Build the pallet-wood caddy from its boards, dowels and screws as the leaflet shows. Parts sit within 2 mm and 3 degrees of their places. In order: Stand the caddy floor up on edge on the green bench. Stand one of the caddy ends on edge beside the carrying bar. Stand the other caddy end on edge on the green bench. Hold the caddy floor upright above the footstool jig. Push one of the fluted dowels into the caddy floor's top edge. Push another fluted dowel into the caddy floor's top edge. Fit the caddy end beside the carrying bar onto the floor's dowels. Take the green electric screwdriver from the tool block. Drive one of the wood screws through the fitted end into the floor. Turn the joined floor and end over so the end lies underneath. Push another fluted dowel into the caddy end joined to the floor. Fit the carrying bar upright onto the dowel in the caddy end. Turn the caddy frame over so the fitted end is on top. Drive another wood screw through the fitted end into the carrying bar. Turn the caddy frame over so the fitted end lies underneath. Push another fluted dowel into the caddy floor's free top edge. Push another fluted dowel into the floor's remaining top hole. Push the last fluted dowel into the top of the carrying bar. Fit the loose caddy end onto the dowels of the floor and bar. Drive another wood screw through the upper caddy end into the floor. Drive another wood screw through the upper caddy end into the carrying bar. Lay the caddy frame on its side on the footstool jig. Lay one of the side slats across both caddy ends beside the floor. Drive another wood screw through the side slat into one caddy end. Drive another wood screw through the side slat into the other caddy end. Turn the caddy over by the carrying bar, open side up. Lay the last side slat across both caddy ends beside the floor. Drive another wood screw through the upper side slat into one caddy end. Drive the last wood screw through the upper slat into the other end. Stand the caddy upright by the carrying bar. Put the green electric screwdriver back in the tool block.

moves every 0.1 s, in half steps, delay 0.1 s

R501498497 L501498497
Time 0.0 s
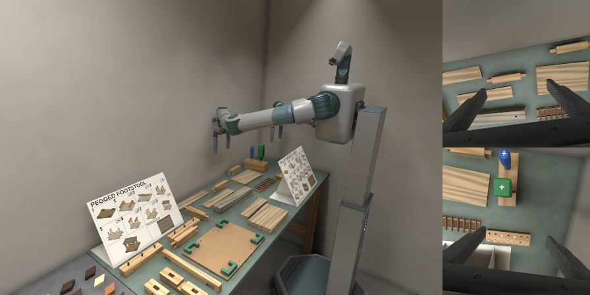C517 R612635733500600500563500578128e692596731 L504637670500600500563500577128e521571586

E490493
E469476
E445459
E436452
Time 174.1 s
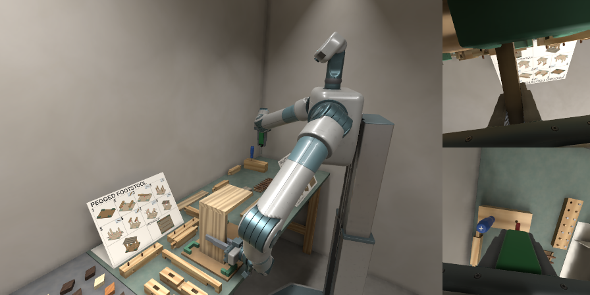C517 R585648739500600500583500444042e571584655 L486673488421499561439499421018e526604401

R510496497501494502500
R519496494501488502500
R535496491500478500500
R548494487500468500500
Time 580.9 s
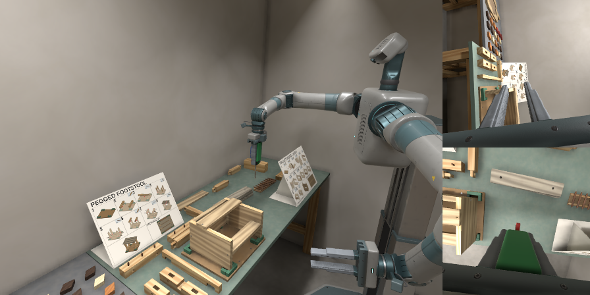C517 R551625581499600499562501579042e606544646 L569637411405511529489401503034e620555354

R566516601
R566516601e585502569
R566516601e588504564
R566516601e591500561
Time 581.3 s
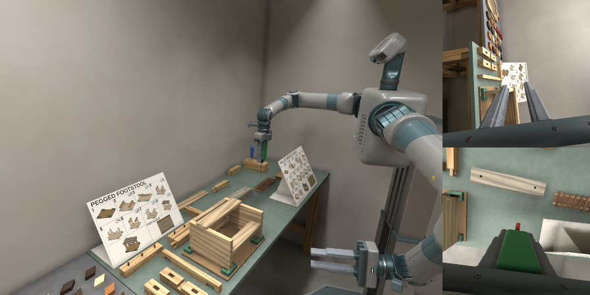C517 R561627597499600500562501579042e617545656 L569637411405511529489401503034e620555354

R568516600e593504556
R566516601e597500553
R566516601
R566516601
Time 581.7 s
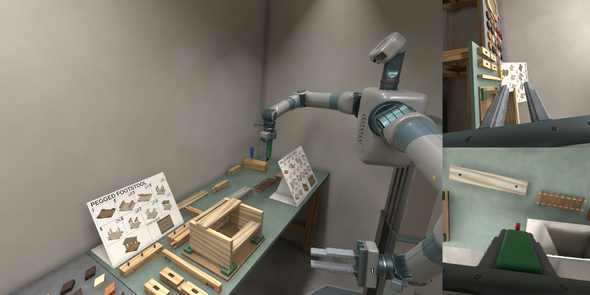C517 R572631614499600500562501579042e634546667 L569637411405511529489401503034e620555354

R568516600500498500500
R565516599
R566516601
R566516601502500499500
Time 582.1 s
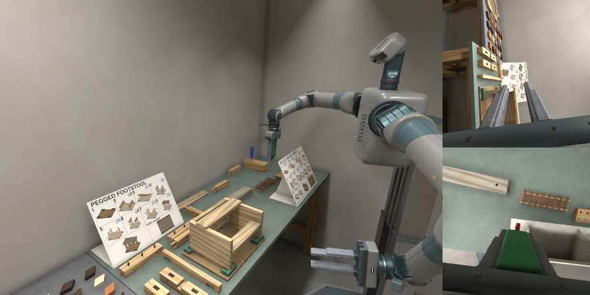C517 R583634632499600499561501579042e652546674 L569637412405511529489401503034e620555354

R566514601e590494518
R565514599
R564514597
R567516598
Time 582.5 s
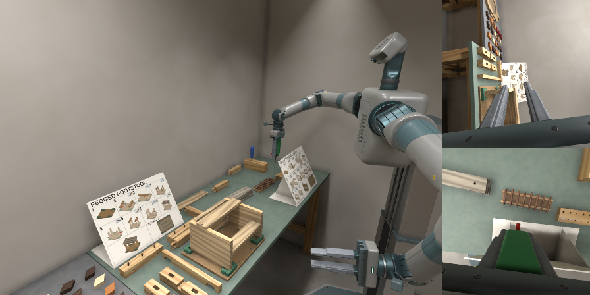C517 R594637649500600500561500579042e669546678 L569637412405511529489401503034e620555354

R565516599
R565516599
R565516599
R565516599
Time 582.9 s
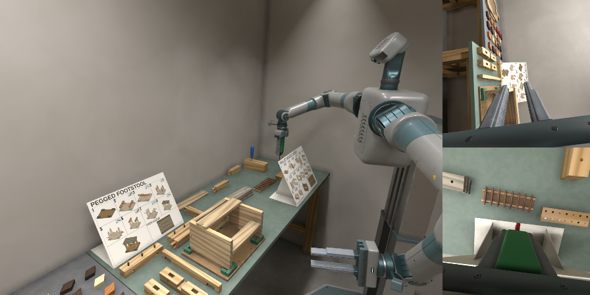C517 R606641669500600500561500579042e686546679 L569637412405511529489401503034e620555354

R567516598
R565514599
R565514599
R564514597502498499500
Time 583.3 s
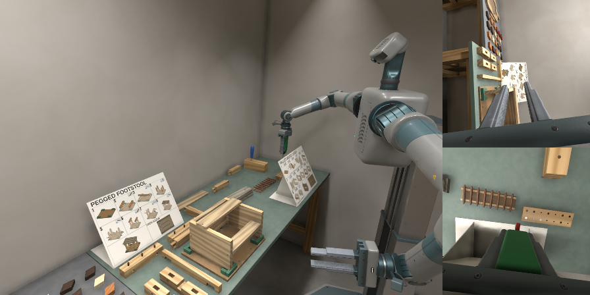C517 R616644684500600500561500579042e694546678 L569637412405511529489401503034e620555354

R561518592
R555524581
R540536559
R526542536
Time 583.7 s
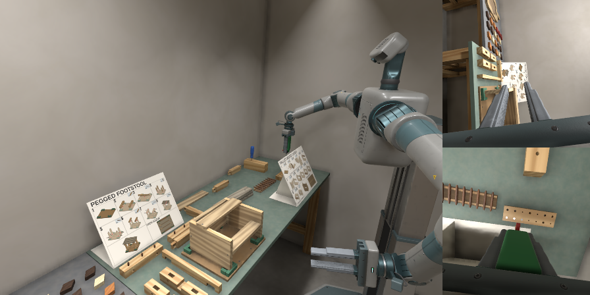C517 R626650701500600500560500580042e700546677 L569637412405511529489401503034e620555354

R511540515
R506530505
R502516499
hold
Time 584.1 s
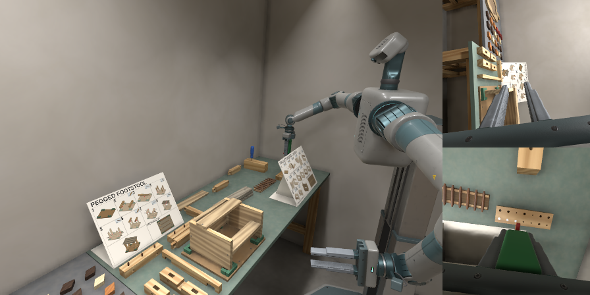C517 R628656703500600500560500580042e698548678 L569637412405511529489401503034e620555354

hold
hold
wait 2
R501496496
R500496494
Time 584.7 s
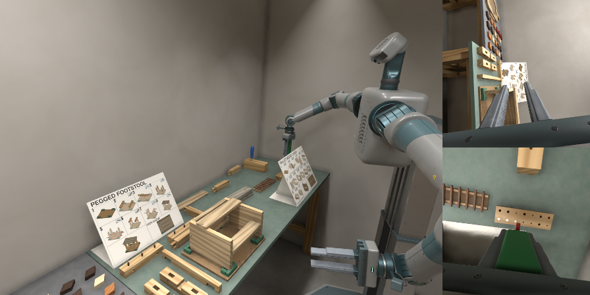C517 R628657703500600500560500580042e698548678 L569637412405511529489401503034e620555354

hold
hold
R501494497
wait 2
R501502497
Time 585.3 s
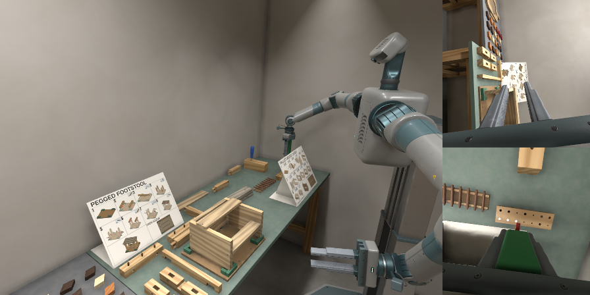C517 R627656703500600500560500580042e698548678 L569637412405511529489401503034e620555354

R501510497501500502500
R502522499e487498504
R502532499e482504502
R500534500
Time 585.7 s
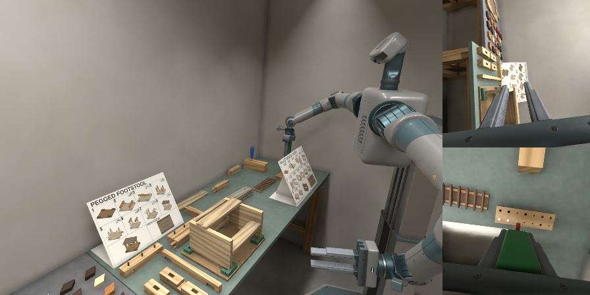C517 R627660703499600500560500580042e696548678 L569637412405511529489401503034e620555354

R502536499
R501532497
R502524499
R502518499
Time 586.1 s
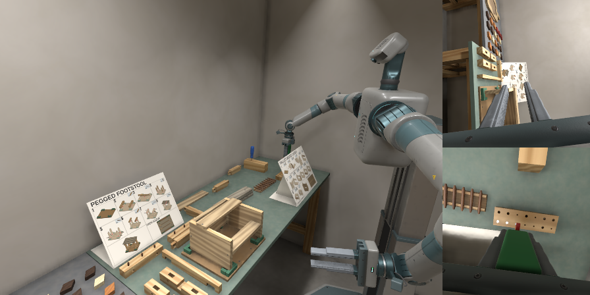C517 R627666703499600500560500580042e693550678 L569637412405511529489401503034e620555354

R501512497
R499510498
R499506498
hold
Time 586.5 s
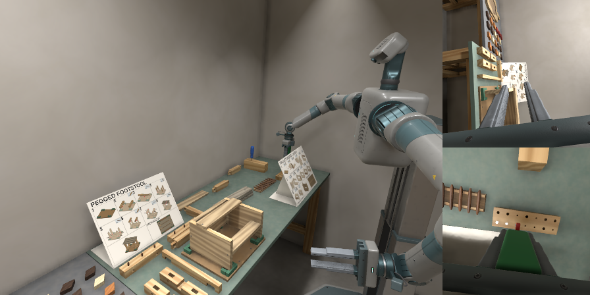C517 R627669703499600500560500580042e692551678 L569637412405511529489401503034e620555354

R501502496
R503500495
R505500496
R507500502
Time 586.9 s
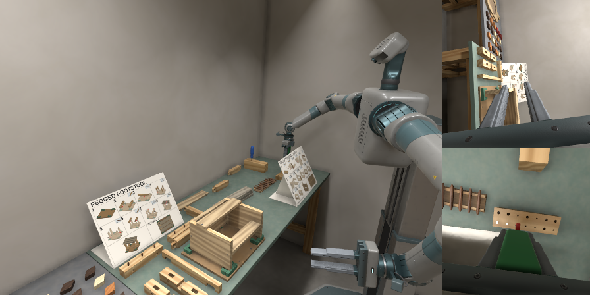C517 R627669702499600501560500580042e691551678 L569637412405511529489401503034e620555354

R508500504
R504502505
R499500503
hold
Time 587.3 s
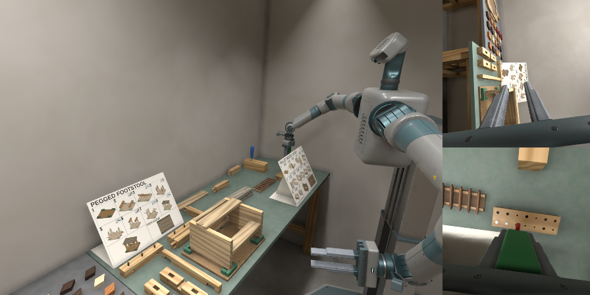C517 R627669703499600500560501580042e692551678 L569637412405511529489401503034e620555354

R499498498
R501492497
R501488497
R502480499
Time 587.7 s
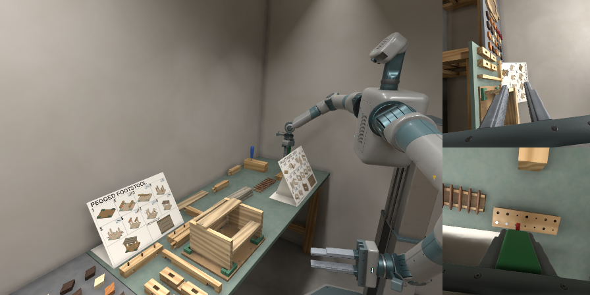C517 R627669703499600501560500580042e692551678 L569637412405511529489401503034e620555354

R501476497
R501474497
R501476497
R501476497
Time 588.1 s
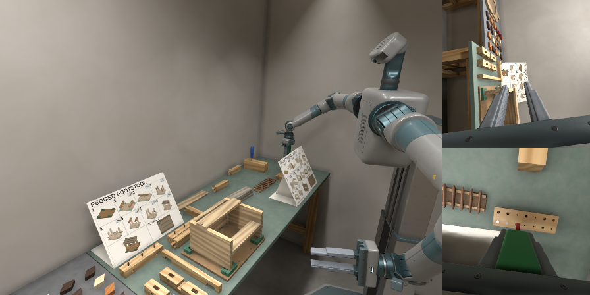C517 R627666703499600501560500580042e693550678 L569637412405511529489401503034e620555354

R502476499
R502474499
R502470499
R501464497
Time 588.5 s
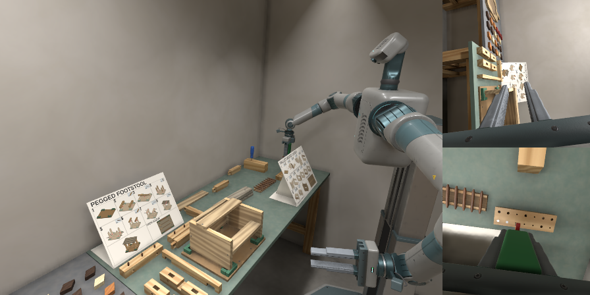C517 R627662703499600501560500580042e696549678 L569637412405511529489401503034e620555354

R501458497
R501462497
R501470497
R501482497
